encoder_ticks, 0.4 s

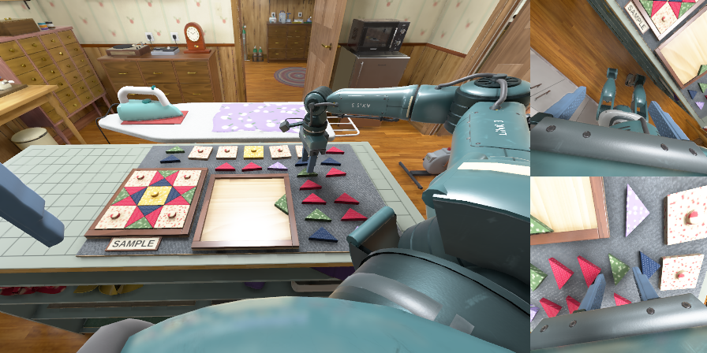R joints 106 75 -118 94 -87 78 -46, 430 -453 58, 0 0 -100, 90 -44 0, 48. L joints 146 37 -100 120 -40 90 -101, 269 106 332, 0 0 -100, 0 -100 0, 110. Torso joints 396. Base. Head -35 43. Camera 97 -48 470, 60 -42 -68, -58 -82 0
3258,2903,704,3122,1063,2932,1527,48,3705,2466,908,3415,1592,3071,903,110,396,0,0,2048,1648,2537

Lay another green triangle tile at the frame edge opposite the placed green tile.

3245,2902,703,3109,1060,2913,1553,48,3705,2465,908,3415,1592,3072,903,110,396,0,0,2048,1649,2537
